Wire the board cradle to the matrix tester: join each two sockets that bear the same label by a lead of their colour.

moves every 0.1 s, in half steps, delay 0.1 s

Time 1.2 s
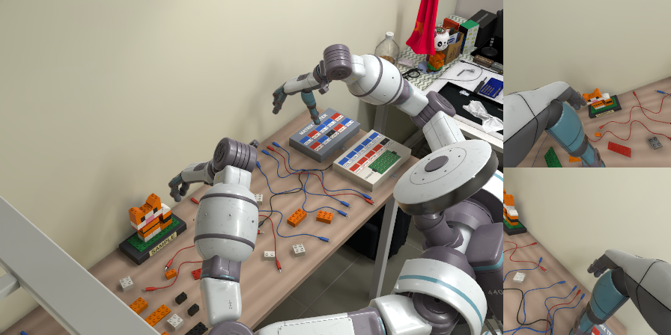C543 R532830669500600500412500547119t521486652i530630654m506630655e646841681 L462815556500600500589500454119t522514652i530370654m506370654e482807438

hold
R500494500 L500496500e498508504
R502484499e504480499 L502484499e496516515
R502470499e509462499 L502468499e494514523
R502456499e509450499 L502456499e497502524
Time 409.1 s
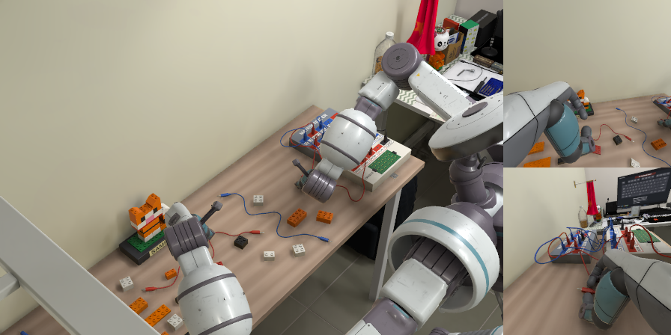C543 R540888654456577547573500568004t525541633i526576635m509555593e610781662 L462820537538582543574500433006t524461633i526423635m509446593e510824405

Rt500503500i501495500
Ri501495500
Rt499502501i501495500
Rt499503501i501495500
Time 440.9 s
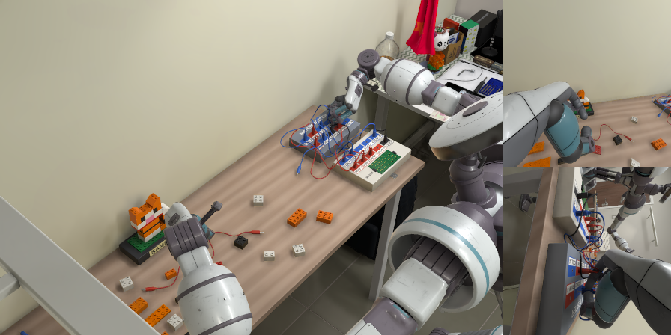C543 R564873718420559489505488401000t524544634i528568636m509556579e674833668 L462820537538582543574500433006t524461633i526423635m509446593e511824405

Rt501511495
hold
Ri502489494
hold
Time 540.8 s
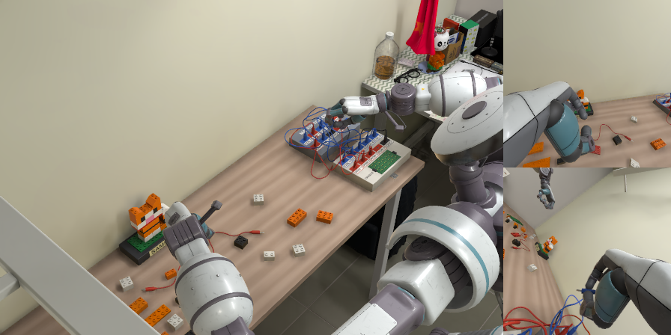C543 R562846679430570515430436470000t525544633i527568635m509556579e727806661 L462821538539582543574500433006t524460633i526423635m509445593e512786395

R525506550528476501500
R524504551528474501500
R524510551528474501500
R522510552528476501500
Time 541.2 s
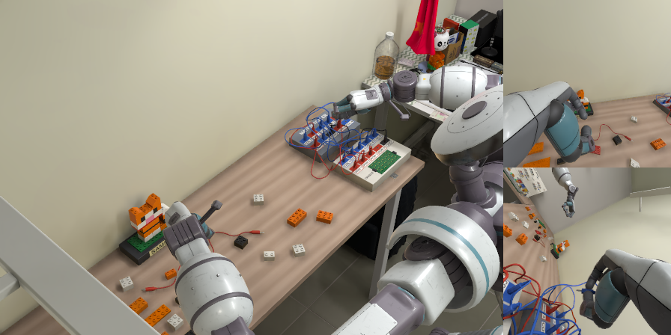C543 R567847689427566516438444445000t525544633i527568635m509556579e726808661 L462821538539582543574500433006t524460633i526423635m509445593e512786395

R524510551528476501500
R522510552528476501500
R522512552528476501500
R521516550529474498500
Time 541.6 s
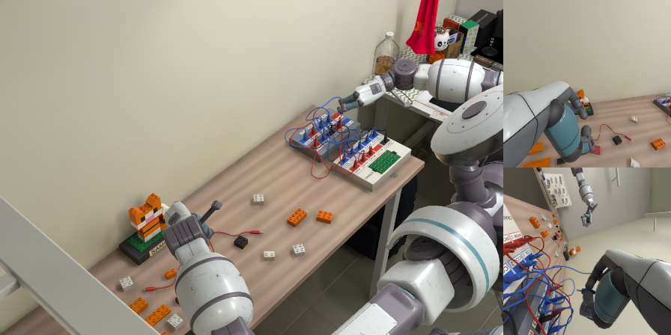C543 R572849700423562515451457424000t525544633i527568635m509556579e722811663 L462821538539582543574500433006t524460633i526423635m509445593e512786395

R519516551529474498500
R517516552530476500500
R516520550528478501500
R515524544525478500500
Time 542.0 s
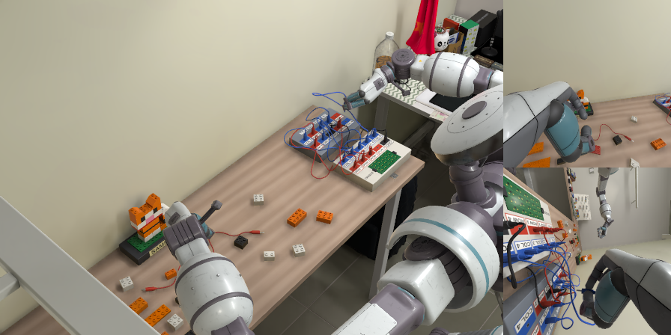C543 R577852711420559513466475409000t525544633i527568635m509556579e715814665 L461821538539582543574500433006t524460633i526423635m509445593e512786395

R511532537522482499500
R507544526515488498500
R504552516509494500500
R502554508t501508496i501493497
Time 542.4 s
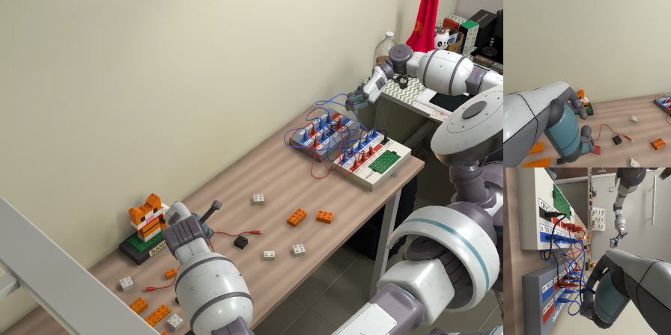C543 R579860717418557511478487403000t525544633i527568635m509556579e709818666 L461821538539582543574500433006t524460633i526423635m509445593e512786395

R499548503502500499500t502505497i501496498
R500538500t501504498i500497499
R500526500
R500514500
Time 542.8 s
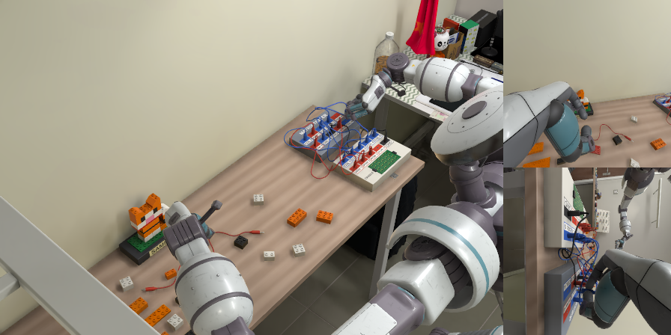C543 R579869718418557511479489403000t526543633i527569636m509556579e707821666 L462821538539582543574500433006t524460633i526423635m509445593e512786395

Ri501496498
R500502500
hold
hold
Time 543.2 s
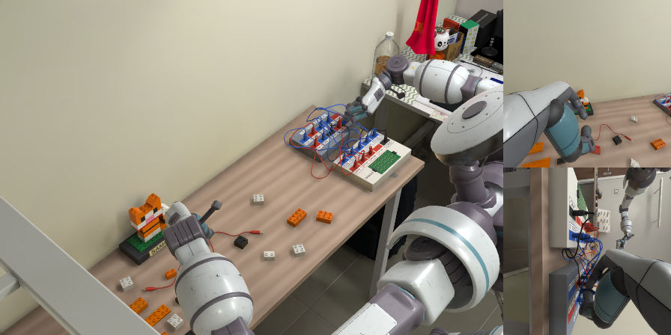C543 R579870718418557512478489403000t526543633i527569636m509556579e707821666 L462821538539582543574500433006t524460633i526423635m509445593e512786395

hold
hold
hold
R500498500
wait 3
R501502502503500501500
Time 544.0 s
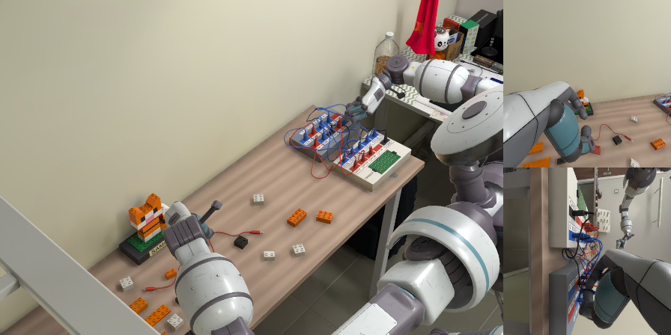C543 R579870718419557512478489403000t526543633i527569636m509556579e707821666 L462821538539582543574500433006t524460633i526423635m509445593e512786395

R503506505505500502500
R505508504506500503500
R504510503
R501510502t499505498i501495497
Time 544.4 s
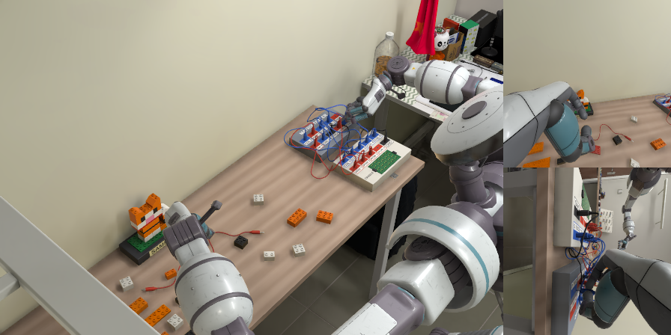C543 R580872719418555514478492403000t526543633i527569636m509556579e708822666 L462821538539582543574500433006t524460633i526423635m509445593e512786395

R500508500
hold
R500502500
hold
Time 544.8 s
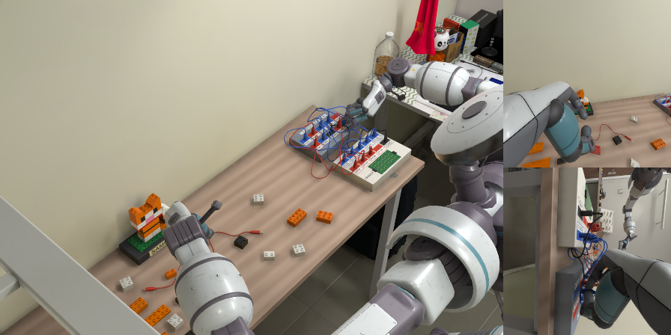C543 R580873719418555514478492403000t524544633i528569635m509556579e708822666 L461821538539582543574500433006t524460633i526423635m509445593e512786395

hold
Rt501506497i501494497
Rt501507497i501493497
R500502500
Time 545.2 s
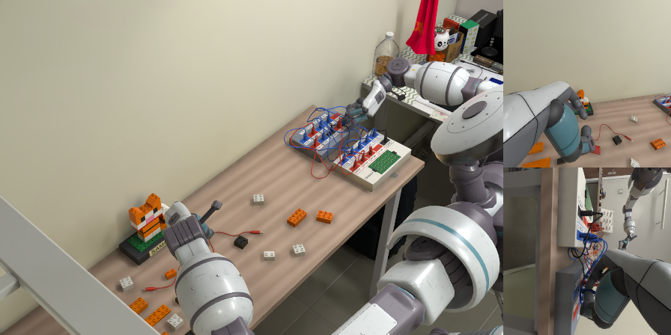C543 R580873719418555514478492403000t524544633i528569635m509556579e708822666 L462821538539582543574500433006t524460633i526423635m509445593e512786395

R500506500
R498508501
R499510503t501508497i502492496
R499512503t501510496i502491495
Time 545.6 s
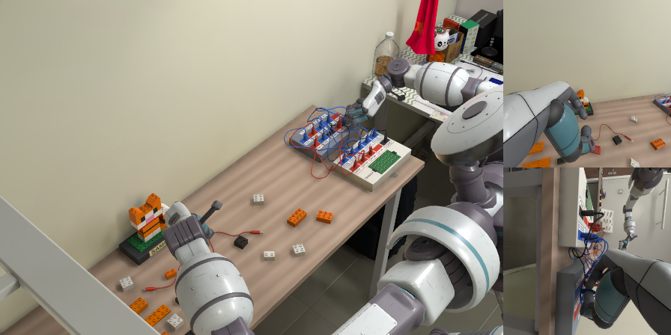C543 R580873719418555514479492403000t524544633i528568636m509556579e707823666 L462820538539582543574500433006t524460633i526423635m509445593e512786395

Rt502511495i502489494
R501506502t502513494i502487493
Rt502514493i502486492
Rt502515493i501484491
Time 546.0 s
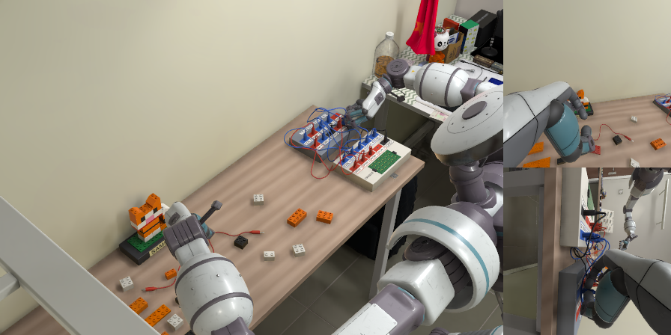C543 R580874719418555513479492403000t523545633i532569637m509556579e707823665 L462821538539582543574500433006t524460633i526423635m509445593e512786395

hold
Rt504515492i500484490
Rt504512495i503488493m500500499
Rt503510496i502489494
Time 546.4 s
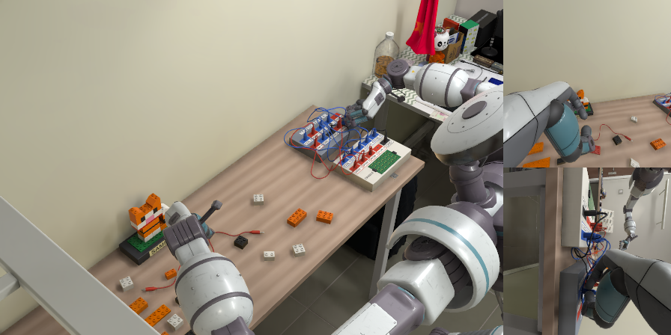C543 R580875719418555513479492403000t522545633i528569637m509556579e707823665 L462821538539582543574500433006t524460633i526423635m509445593e512786395

R498506501t503508497i501491495
R499512503
R499516503
R499522503t503510496i502489494
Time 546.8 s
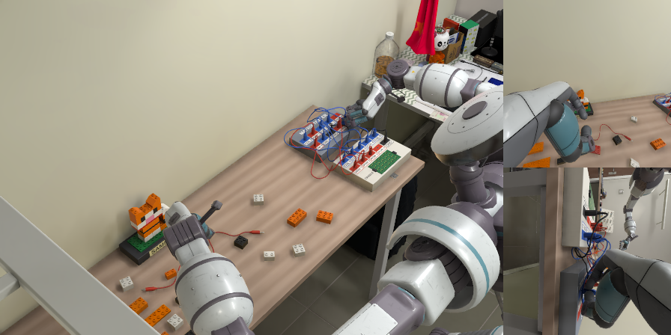C543 R580876719418555513479492403000t523545633i527569637m509556578e707823665 L462820537539582543574500433006t524460633i526423635m509445593e512786395

R497522504t503512495i503488493m500500501
R497518504t503513494i503486492e496502500
R497518504t503514493i503484491e493498504
Rt502516492i501483490e496502500
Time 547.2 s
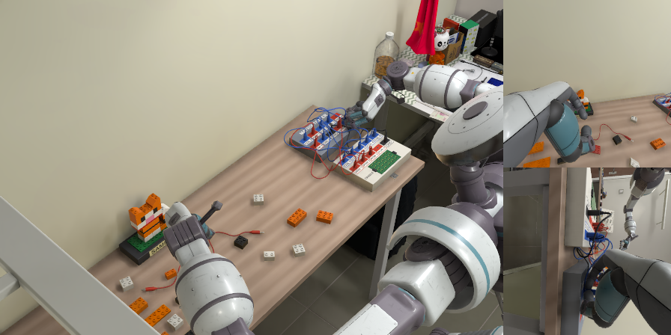C543 R580876720417555514478492403000t524545633i529569636m509556579e706823666 L462820537539582543574500433006t524460633i526423635m509445593e512786395

Ri502483490
hold
hold
R498508501
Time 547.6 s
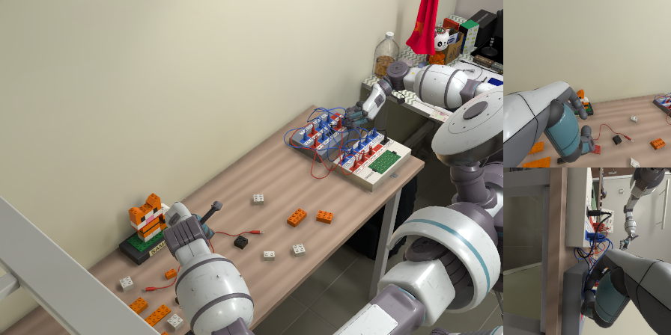C543 R580877720417555514478492403000t523545633i527569636m509556579e706823666 L462820537539582543574500433006t524460633i526423635m509445593e512786395

R498500501t503515492
R497498499t502511494i502488492m500499502
Rt502503497i501498496m500498508
Rt501496500i499506499m500499509
